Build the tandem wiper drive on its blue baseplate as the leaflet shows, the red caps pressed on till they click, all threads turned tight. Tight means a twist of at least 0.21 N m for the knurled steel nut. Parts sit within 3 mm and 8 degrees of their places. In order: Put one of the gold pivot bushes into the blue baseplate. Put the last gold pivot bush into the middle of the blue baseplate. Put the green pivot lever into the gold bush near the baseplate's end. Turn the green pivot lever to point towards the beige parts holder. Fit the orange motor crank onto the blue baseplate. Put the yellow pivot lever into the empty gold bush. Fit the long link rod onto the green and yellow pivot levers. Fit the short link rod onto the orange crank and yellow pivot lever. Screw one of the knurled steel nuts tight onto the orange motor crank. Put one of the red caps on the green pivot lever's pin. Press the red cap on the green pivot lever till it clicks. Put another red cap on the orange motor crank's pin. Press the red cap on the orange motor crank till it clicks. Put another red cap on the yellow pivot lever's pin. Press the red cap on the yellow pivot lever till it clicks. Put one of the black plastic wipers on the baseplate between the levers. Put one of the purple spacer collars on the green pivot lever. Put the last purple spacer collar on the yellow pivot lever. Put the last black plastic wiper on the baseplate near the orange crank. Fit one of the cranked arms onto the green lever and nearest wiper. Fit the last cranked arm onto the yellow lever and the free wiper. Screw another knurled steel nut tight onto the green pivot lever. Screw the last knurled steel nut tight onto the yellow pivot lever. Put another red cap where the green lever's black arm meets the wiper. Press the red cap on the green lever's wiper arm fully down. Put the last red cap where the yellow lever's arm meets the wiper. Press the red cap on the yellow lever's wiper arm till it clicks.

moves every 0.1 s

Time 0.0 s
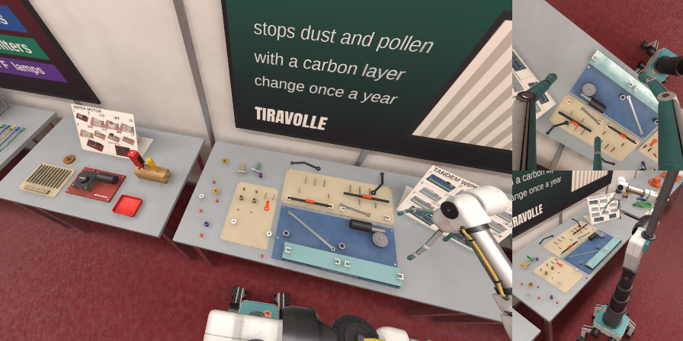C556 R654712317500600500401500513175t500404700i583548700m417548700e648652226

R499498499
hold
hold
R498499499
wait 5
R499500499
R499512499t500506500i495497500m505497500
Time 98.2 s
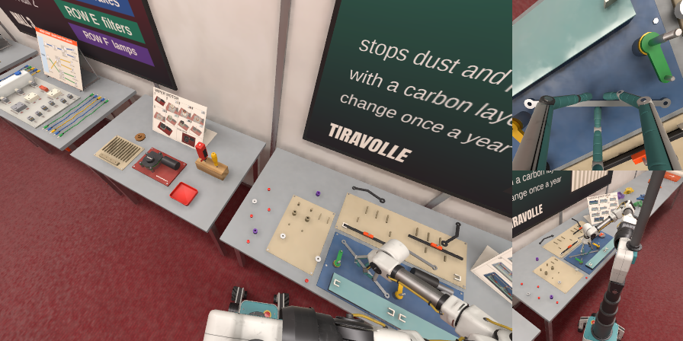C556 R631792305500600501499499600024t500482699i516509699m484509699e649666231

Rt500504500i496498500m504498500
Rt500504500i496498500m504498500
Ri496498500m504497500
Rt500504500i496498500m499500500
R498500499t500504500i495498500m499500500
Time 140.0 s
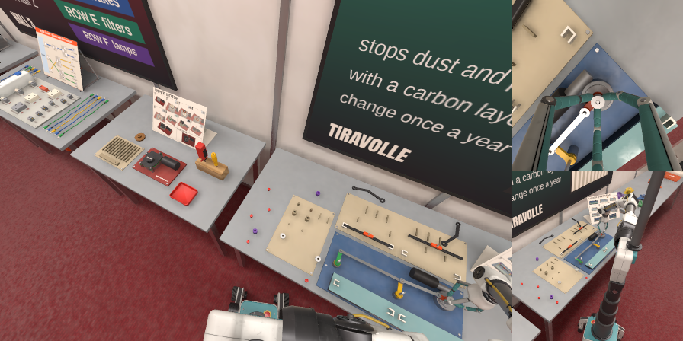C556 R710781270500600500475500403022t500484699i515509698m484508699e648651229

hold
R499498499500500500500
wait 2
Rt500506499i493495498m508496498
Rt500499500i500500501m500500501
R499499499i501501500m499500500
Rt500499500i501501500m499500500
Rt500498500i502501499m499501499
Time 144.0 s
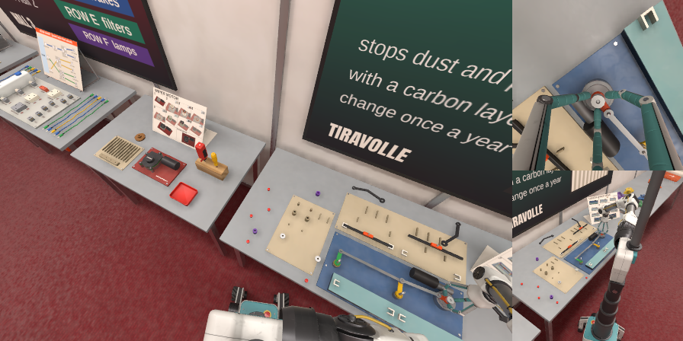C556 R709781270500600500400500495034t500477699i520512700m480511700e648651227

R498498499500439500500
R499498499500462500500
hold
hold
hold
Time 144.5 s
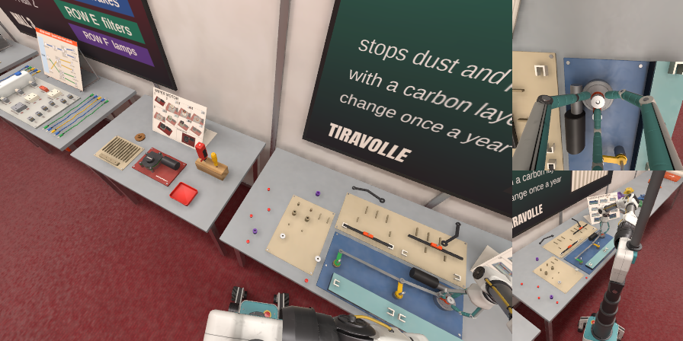C556 R709781270500600499417499444034t500477699i520512700m480511700e648652227

hold
Rt500502500i497498500m503499500
Rt500504500i495497500m505498500
Rt500504500
Rt500504500i495497500m505497500
Rt500504501i499500500m500500499
Rt500504500m500500499
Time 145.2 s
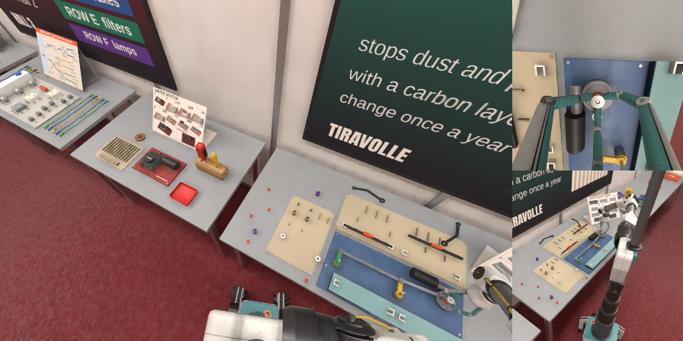C556 R710781270500600500417500444025t500483700i517510700m483510700e648651227

R498499499t500504498i493496497m508495497
Rt500512495i481489493m520488493
Rt500520492i471483487m530483488
Rt500522491i470482486m530482486
R499498499500503500500m529483487
R499498499500523500500
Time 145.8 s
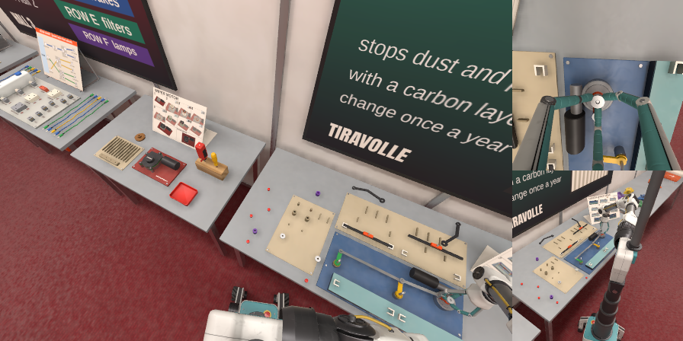C556 R709781270500600499417499444021t500484698i514509699m486509699e648652227

R499498499500546499500
R499498499500564499500m528481487
R498498499500571499500
R499498499500573499500
R499498499500573499500
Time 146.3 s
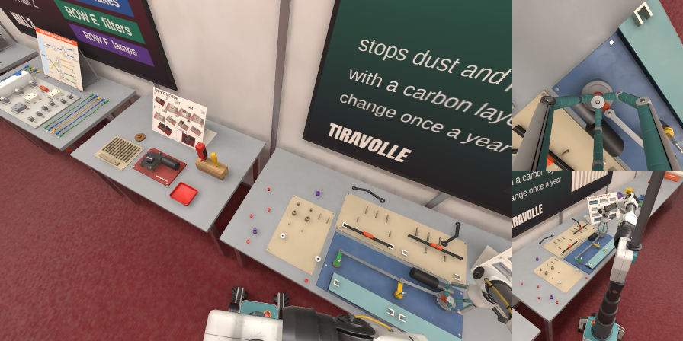C556 R709781270500600500403500524021t500484698i514509699m486510699e648651227

R499498499500574500500
R499498499500574500500
R498498499500574500500
R498498499500573499500
R498498499500573499500
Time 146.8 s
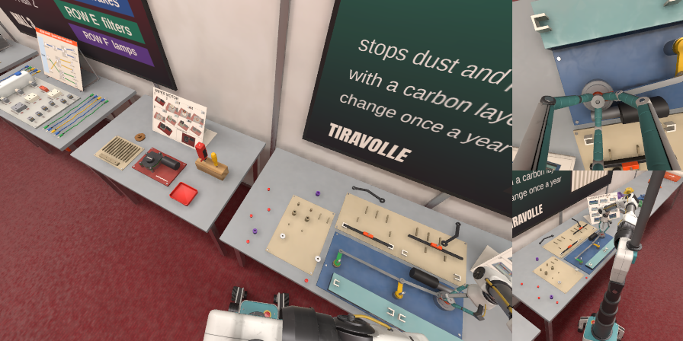C556 R709781270499600500474500597021t500484698i515508699m486510699e648651228

R499498499500573499500i470483486m527480487
R499498499500574500500
R499498499500574500500
R499498499500574500500
R498498499500574500500
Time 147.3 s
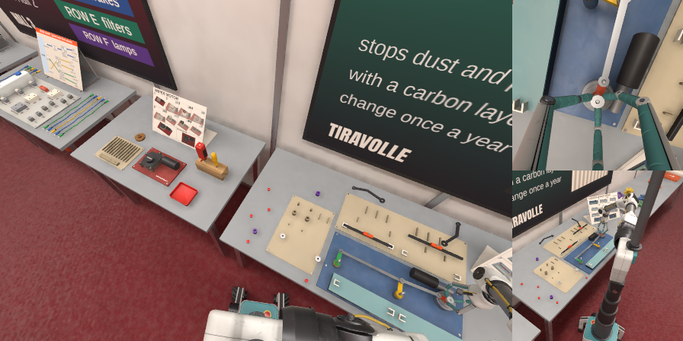C556 R709781270500600500573500569021t500483698i515508699m486509699e648651228

R498498499500574500500
R498498499500573500500
R498498500500573500500
R498498500500573500500
R498498500500574500500
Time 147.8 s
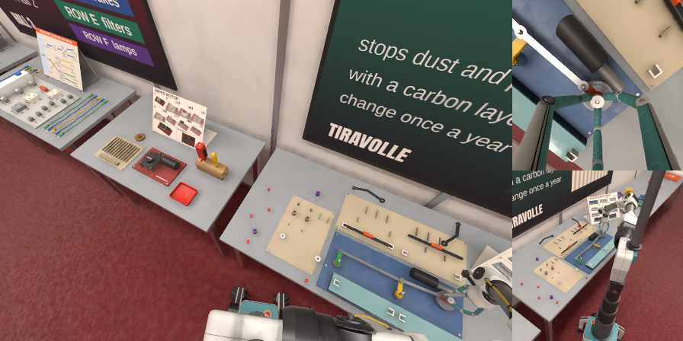C556 R709781270500600500595500470021t500483698i514508699m486508699e648650228

R498498499500574500500
R498498499500574500500
R498498499500574500500
R499498500500574500500
R499498500500570499500t500522492i472483487m527481487
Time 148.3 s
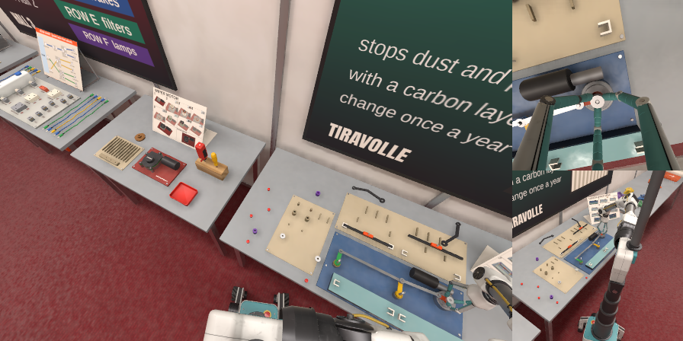C556 R709781270500600500518500402021t500483698i514508699m486508699e648650229

R499498500500549499500
R499498500500526500500
R499498500500509500500
hold
hold
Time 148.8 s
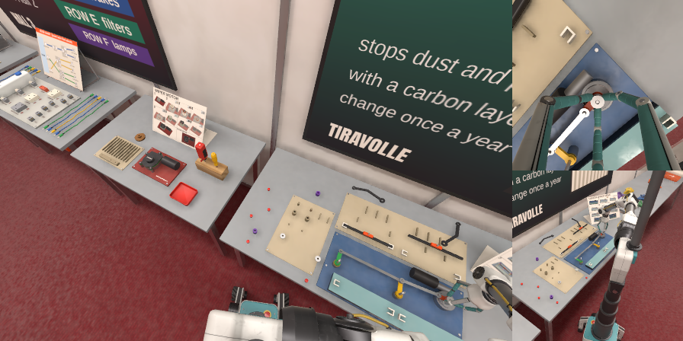C556 R709781270500600500475500403021t500484698i514509699m485509699e648650229

hold
Rt500511497i486490495m514490495
Rt500499500i500500501m500500501
Ri501500500m499500500
Rt500498500i501501500m499501500
Rt500498500i501501499m499500499
Rt500498499i502501499m499501499
R498498499t500499499m499500499
hold
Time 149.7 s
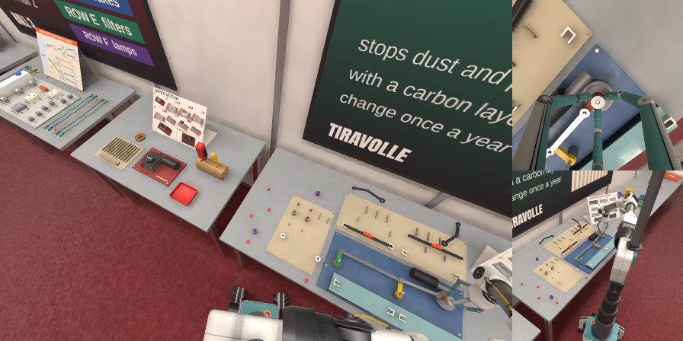C556 R710781270500600500475500403028t500480698i517511699m482511699e648650229

R498498499500488500500
R498498499500465500500t500499501i502501500m498501500
R498498499500444500500t500498502i502501501
R498498499500432500500t500498502
R498498499500428500500t500498501
